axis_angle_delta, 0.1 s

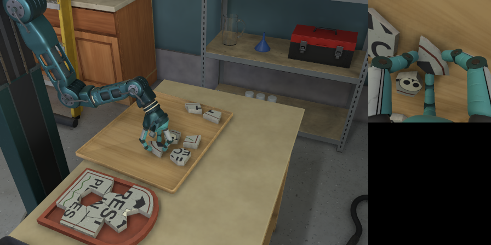R 500 70 32, 0 0 -100, -99 13 0, 45, tips 0 -30 152, 28 16 152, -26 15 152. Base. Camera 1062 -829 899, -36 72 -59, 90 44 -2

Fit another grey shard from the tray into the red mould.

position: 0.0 0.0 0.6; gripper: 3.1; thumb: 0.0 1.1 -0.3; index: -1.4 -0.8 -0.5; middle: 1.4 -0.7 -0.5
base: 0.0 0.0 0.0
